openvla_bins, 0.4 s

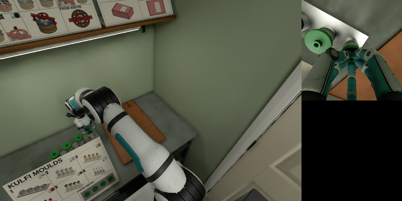R -419 191 969, -1 70 71, 93 -26 26, 12, tips 0 -14 146, 13 -5 146, 8 11 147, -9 12 146, -14 -4 146. Base. Camera 912, 0 -73 -69

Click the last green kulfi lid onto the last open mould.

128 128 128 128 128 128 29 128 125 128 130 127 128 130 130 128 126 131 128 125 127 128 128 128 128
